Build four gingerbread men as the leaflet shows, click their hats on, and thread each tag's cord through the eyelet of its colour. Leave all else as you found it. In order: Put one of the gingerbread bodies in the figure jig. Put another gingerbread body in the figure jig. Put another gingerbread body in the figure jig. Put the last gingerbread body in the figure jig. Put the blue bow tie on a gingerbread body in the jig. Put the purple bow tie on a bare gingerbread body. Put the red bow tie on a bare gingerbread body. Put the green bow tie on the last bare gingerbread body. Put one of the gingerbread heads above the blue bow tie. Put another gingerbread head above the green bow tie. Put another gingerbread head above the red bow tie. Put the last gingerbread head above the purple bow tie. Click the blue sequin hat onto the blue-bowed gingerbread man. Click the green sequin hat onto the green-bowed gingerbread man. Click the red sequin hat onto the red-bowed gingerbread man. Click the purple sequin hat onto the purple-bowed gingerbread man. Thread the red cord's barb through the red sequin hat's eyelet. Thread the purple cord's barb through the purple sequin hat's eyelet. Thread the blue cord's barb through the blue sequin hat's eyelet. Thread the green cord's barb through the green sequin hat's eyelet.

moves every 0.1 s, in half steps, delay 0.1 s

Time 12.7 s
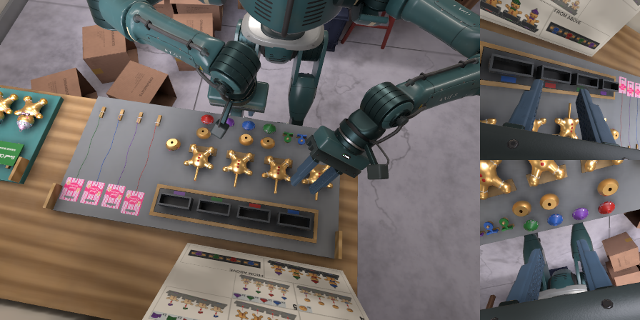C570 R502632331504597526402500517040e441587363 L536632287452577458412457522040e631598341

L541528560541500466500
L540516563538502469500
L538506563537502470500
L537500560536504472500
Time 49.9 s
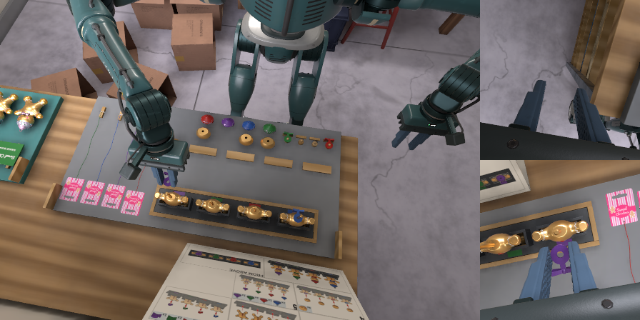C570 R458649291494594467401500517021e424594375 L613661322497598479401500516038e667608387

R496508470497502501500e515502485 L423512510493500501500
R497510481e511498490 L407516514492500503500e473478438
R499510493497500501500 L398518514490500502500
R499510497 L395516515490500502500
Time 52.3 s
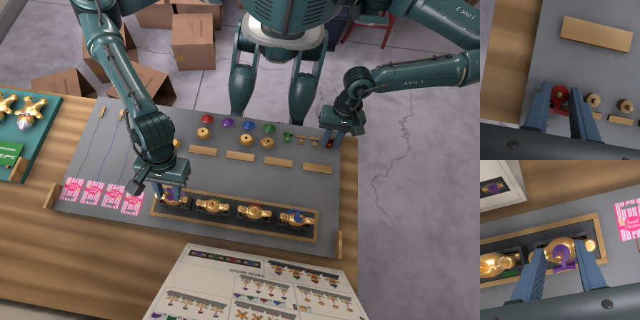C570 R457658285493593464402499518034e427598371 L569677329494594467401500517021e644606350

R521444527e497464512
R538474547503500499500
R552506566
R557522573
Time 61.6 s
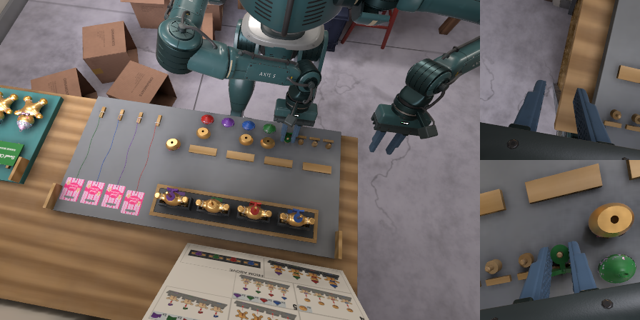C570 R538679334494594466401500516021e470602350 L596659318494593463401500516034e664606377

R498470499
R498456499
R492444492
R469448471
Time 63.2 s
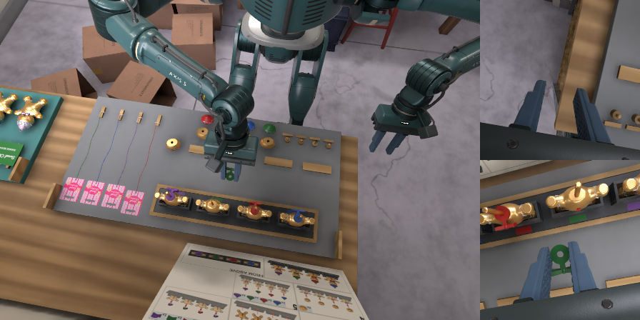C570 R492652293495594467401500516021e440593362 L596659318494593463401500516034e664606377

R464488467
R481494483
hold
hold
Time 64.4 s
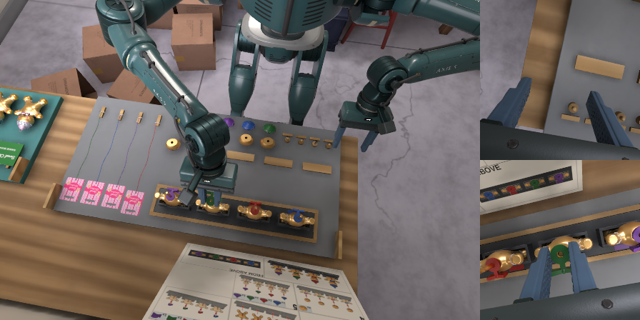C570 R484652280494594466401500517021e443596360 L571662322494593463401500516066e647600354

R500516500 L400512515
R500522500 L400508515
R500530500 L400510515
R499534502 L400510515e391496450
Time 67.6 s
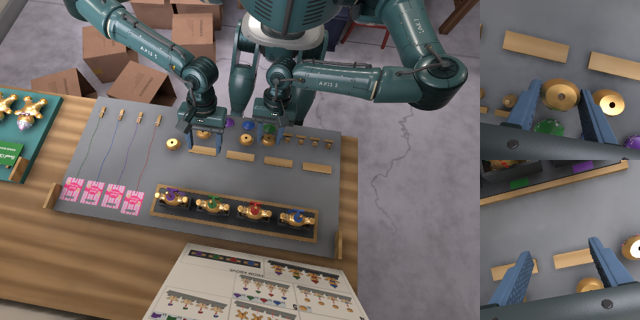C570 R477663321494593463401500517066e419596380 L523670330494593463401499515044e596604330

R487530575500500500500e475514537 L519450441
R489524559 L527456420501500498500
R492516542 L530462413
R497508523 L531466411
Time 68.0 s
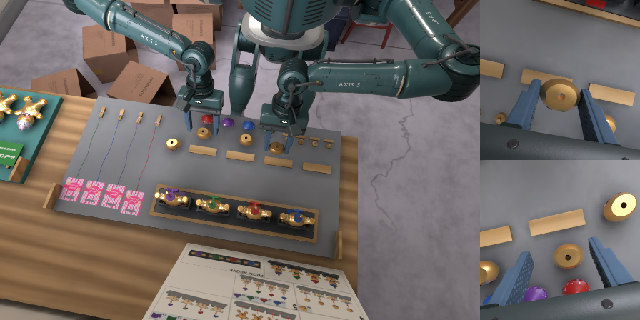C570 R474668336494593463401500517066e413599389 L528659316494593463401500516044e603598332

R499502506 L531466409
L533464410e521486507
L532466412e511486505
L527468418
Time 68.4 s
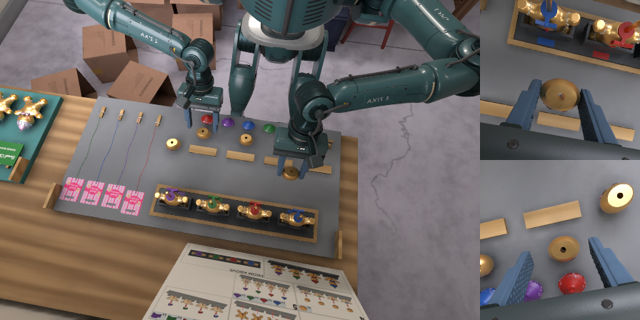C570 R474669338494593463401500517066e412600390 L535651294494593463401500516044e610595333

L526472426
L521476442
L513484460
L505492478499500497500
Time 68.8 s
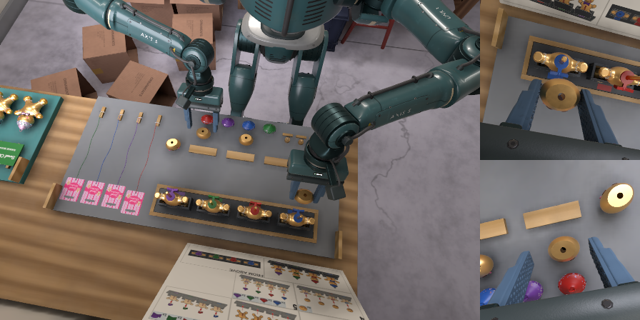C570 R474669338494593463401500517066e412600390 L539646281493593463401499516044e610595334

hold
hold
hold
R498518499500500500490 L496500479501500503500
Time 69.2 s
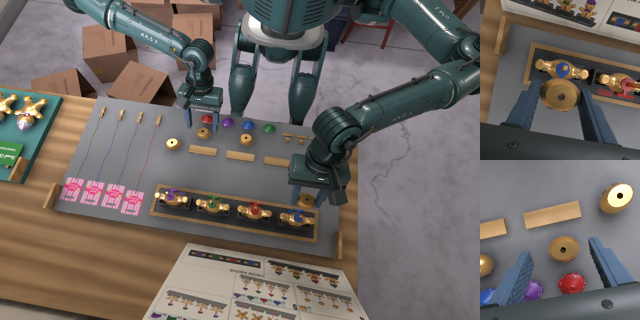C570 R474669338494593463401500517066e412600390 L539645280494593463401500516044e609595333

R496534498 L492502459500500504500
R496536498 L491506466500500504500
R498528499 L494508478
R500524500 L496508489499500502500
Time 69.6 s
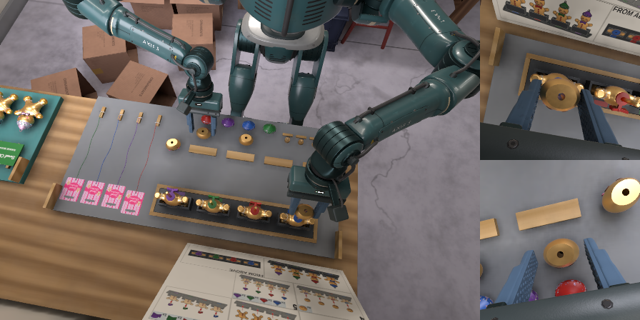C570 R473675338494593463401500517056e412603390 L538646273492593463401498516044e606597332

R500522500500500500460 L499510497
R500514500500500500460 L500512500
R500504500499500502460 L500516500
R500502500500500500490 L500524500
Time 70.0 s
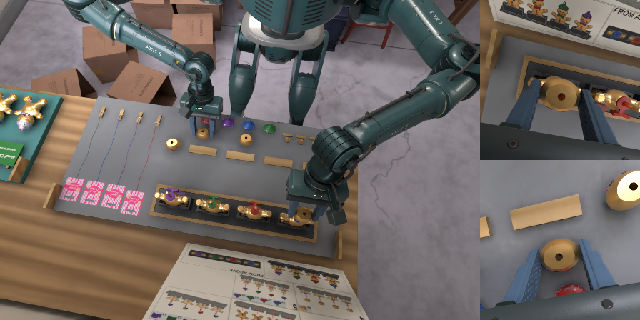C570 R473679338493593463401500517044e412605388 L538649272491593463401497516044e606599332

R500502500500500500490 L499532502
R500502500500500500490 L500534500e499512497
L500532500e500506500
L500520500
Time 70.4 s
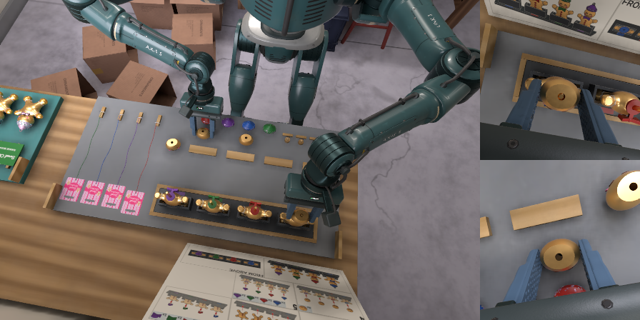C570 R473679338493593463401499517044e412605388 L538655272492593463401497516044e606601332

R500500500
R500488500
R500472500
R498458499
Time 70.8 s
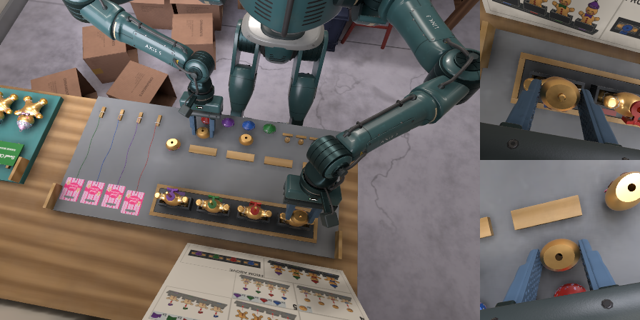C570 R473677338493593463401500517044e412605389 L538656272492593463401497516044e606601332

R501450494
R507446470
R514446443
R519454423e532468457
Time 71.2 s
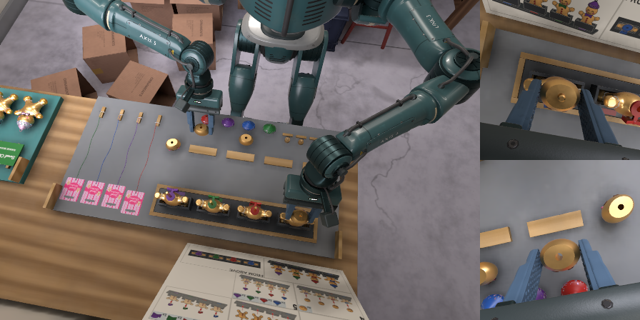C570 R475665331494593463401500517044e414598387 L538656272492593463401497516044e606601332

R521460413
R522464411
R522464411
R522464411
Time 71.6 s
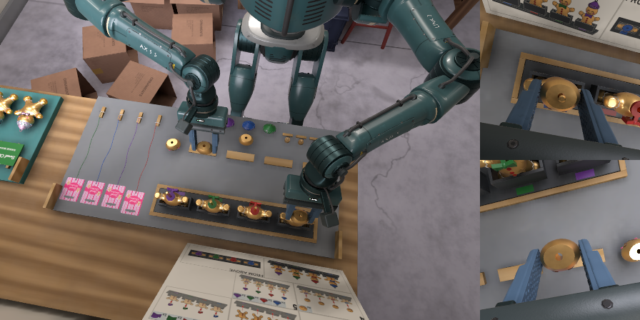C570 R479656312493593464401500517044e423594376 L538656272492593463401497516044e606601332

R522464411
R521466417e551488459
R520470426e548488465
R512476442498502499500
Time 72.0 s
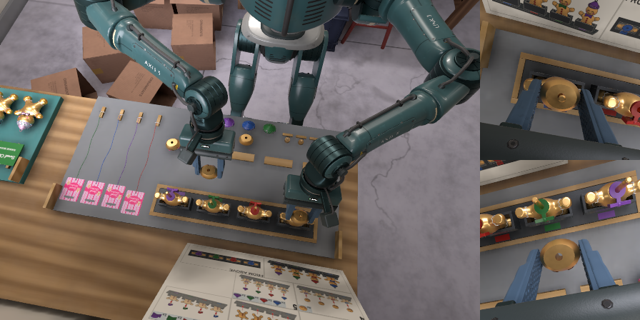C570 R483650296493593464401500517044e431592369 L538656272492593463401497516044e606601332

R509484460
R505492478
hold
hold
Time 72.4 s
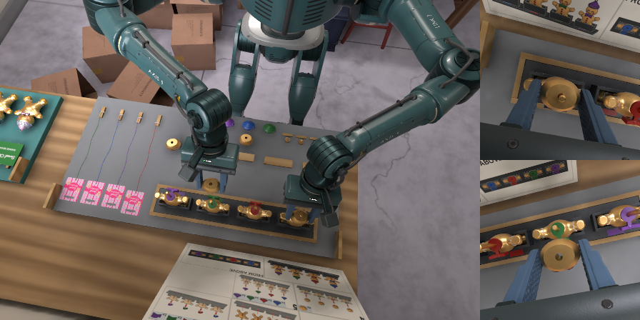C570 R485646288493593463402500518044e438591364 L538656272492593463401497516044e606601332

hold
hold
hold
R498502479502500501500 L500500500500500500513
R496506459504498502500
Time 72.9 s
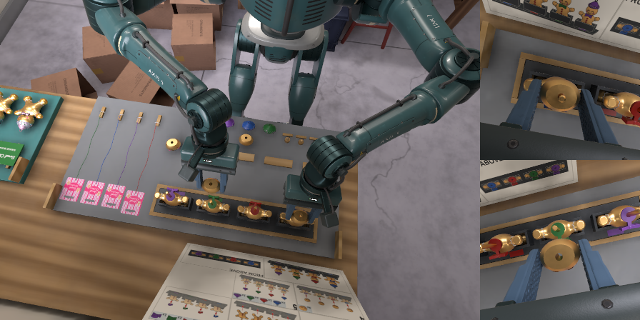C570 R485646288493593463402500518044e438591364 L538656272492593463401497516044e606601332

R498508460
R498508475
R499508488
R498512495500500500500 L500496500
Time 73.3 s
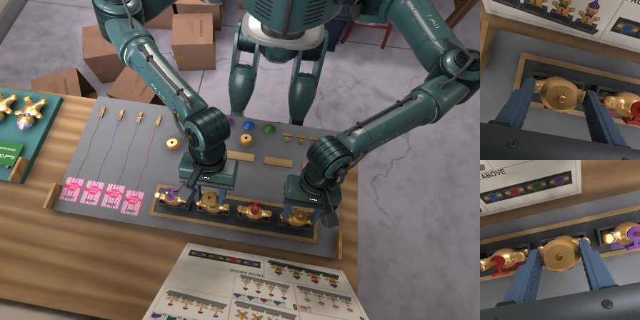C570 R484648280493593465401499517044e443594360 L538656272492593463401497516057e606601332

R500514500 L500474500
R500516500 L496454505500500500509
R499522502 L483458530
R500530500 L469478556
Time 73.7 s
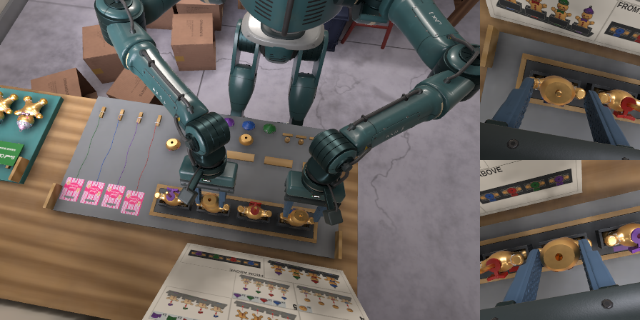C570 R484651280493593465401499517044e443595360 L537650273492593463401497516064e606599332

R500534500e501510498 L458502575
R500532500e501508498 L453522586
R500518500 L452532590501500498500
L452532588
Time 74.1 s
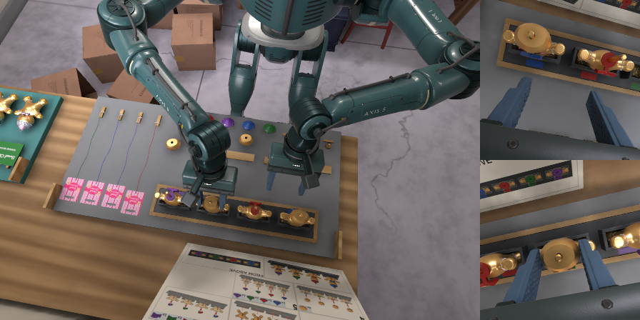C570 R484658280493593465401499517044e443598360 L528652291492593463401498516066e605597332

L452532590
R501500503 L452532590e456502496
L452532590499500497500
L450530589
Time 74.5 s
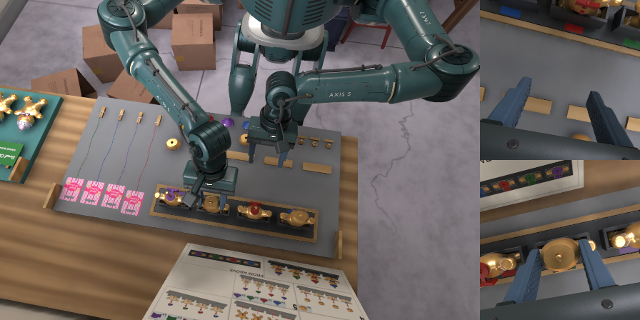C570 R484658280493593465401499517044e443598360 L516660313494593463401499515066e593598331

L454530585
L460528576
L467522560
L476514544
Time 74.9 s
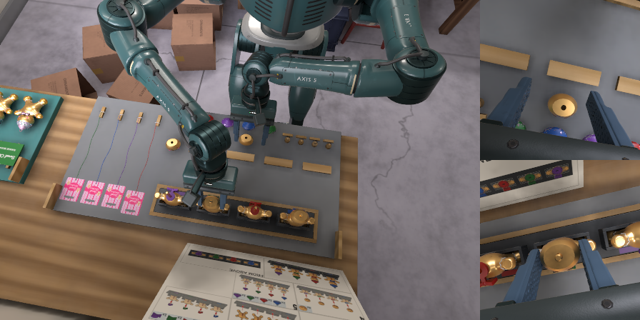C570 R484658280493593465401499517044e443598360 L507666330494593463401500515066e581601331

L488508523
hold
hold
hold
R500500500500500500513 L503518499500500500490
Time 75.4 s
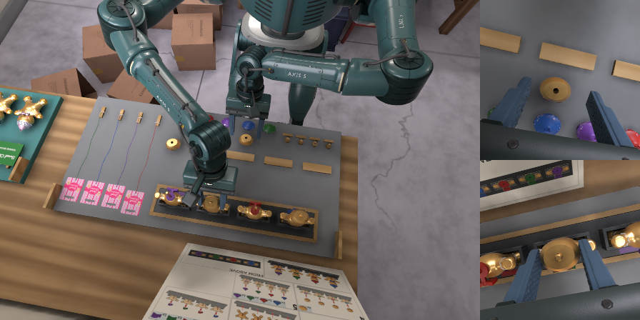C570 R484659280493593465401499517044e443598360 L506667333494593463401500515066e579601332

L504536500
L503536499
L502530501500502500500
L500526500
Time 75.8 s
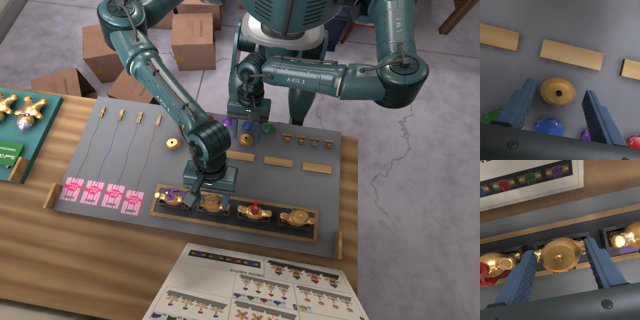C570 R484659280493593465401499517057e443598360 L506673332494593463401500516056e579605331

R500496500 L502524501500500500460
R500478500 L500514500500500500460
R497456501501502498509 L500504500500500500460
R491448511503510497500 L500502500502500501490
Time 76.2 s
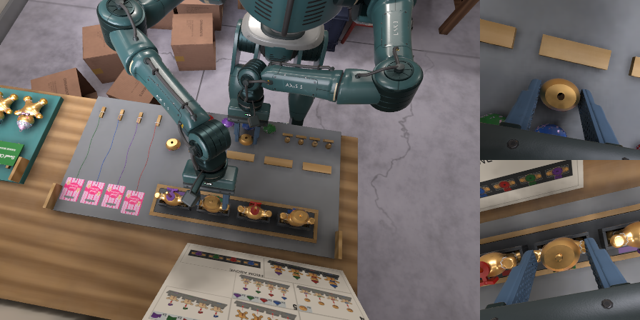C570 R484657280493593465401499517057e443597360 L507677332494593463401500516044e579607331

R481456524509518495500 L500502500502500501490e497494501
R475476537510524493500 L500502500500500500490
R470496544512528492500
R469506545515530491500
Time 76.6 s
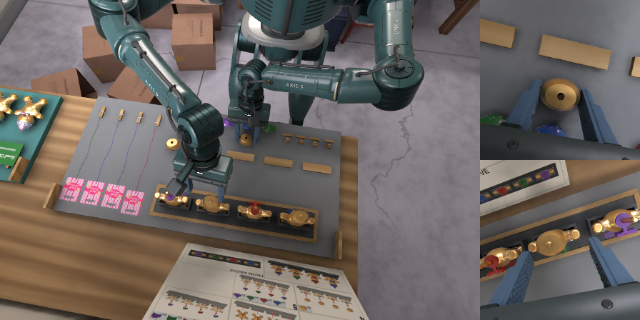C570 R481648286493595470404502529066e440593362 L507677332494593463401500516044e578606331

R470508544515532491500e474494519 L500500500
R470512544514532493500 L500488500
R469514545513532495500 L500474500
R470518544513530495500 L501460498
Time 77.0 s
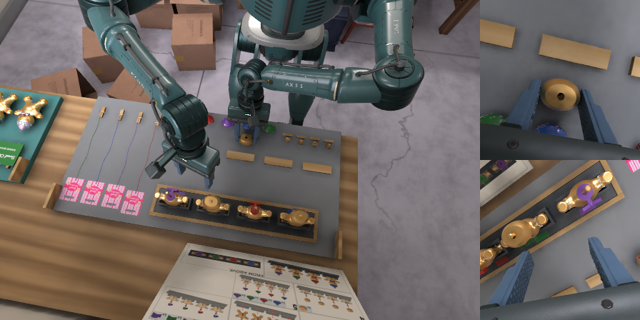C570 R474649295493598481414504551066e434592367 L507676333494593463401500516044e578605331

R475518537511526496500 L501450494
R481514529508520497500 L504446471
R486508522507518499500 L506448446
R493504510503532497500 L511454426
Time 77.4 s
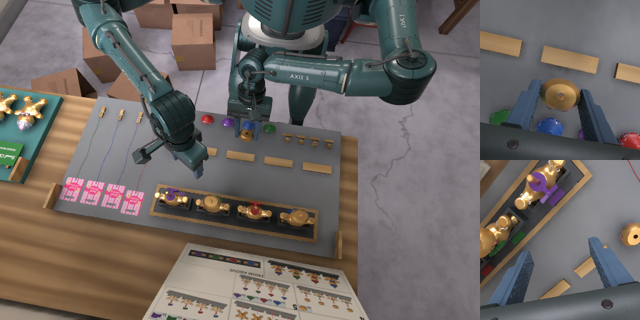C570 R468653304494599490426502567066e429594371 L507666330494593463401500516044e581600331

R499502502498550495500 L511462415
R500500500496570494500e502492501 L511464411
R500500500496588494500 L513464412
R500500500494594493500 L513464412
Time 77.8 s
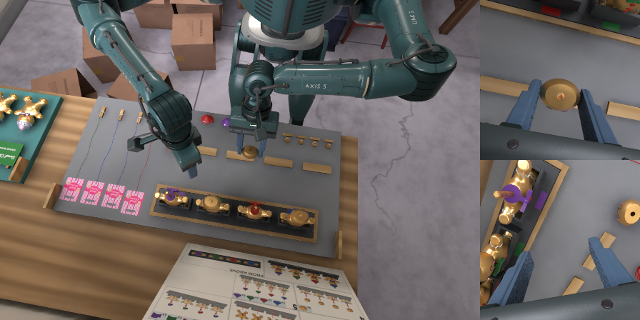C570 R467653305494600492456504590066e428594371 L509657312494593463401500516044e587597331

R500500500494594493500e502492501 L513466412
R498500499495596491500 L510468417498500499500
R501498498495594491500 L510470428
R500500500496580494500 L507476444
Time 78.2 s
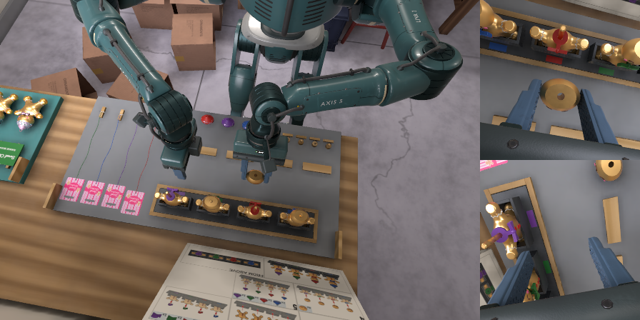C570 R467653305494600492527509596066e428592371 L511649293493593463401500516044e587596331

R499502502497562497500e502494501 L504484460
R493506510501540498500 L503492479
R484510521505526498500
R477514533510524498500
